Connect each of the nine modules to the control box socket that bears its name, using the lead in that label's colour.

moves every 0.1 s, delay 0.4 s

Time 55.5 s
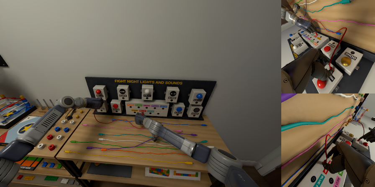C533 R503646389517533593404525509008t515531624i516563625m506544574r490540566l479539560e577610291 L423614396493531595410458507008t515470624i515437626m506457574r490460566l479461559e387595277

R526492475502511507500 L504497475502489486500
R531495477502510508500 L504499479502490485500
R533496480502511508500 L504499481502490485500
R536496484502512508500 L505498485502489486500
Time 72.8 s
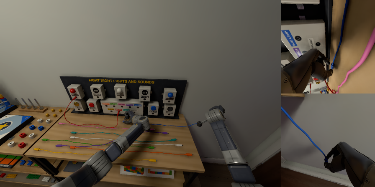C533 R636628369581559499507492599002t513534624i516557625m507544565r490542558l478541552e592621269 L469655387421559513489507401008t515470624i515437626m506457574r490460566l479461560e455621295

Lt503497501i500505500
Lt503496501i500506500
L497502499t503494500i501506500
Lt503492499i501508499
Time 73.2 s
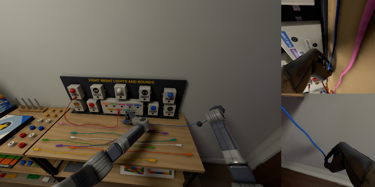C533 R636628369581559499507492599002t513534624i516557625m507544565r490542558l478541552e592621269 L470657387421559514489508401008t512469624i515437626m506457574r490460566l479461560e456621295

Lt503492499i501508499
Lt503495499i501507498
Lt503490497i502512496m500500498r500500498l500500498
Lt504485494i503517493m500500497r500500497l501500497
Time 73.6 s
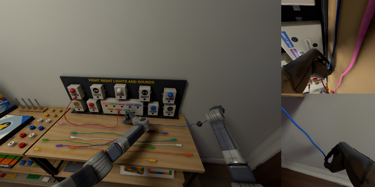C533 R636628369581559499507492599002t513534624i516557625m507544565r490542558l478541552e592621269 L470657388421559514489508401003t512466625i515441626m506457574r490460566l479461560e456621295

Lt504484494m500500497r500500497
Lt503484495i503518493m500500497r500500497l501499497
Lm500500497r500500497
Lm500500497r500500497l500500498
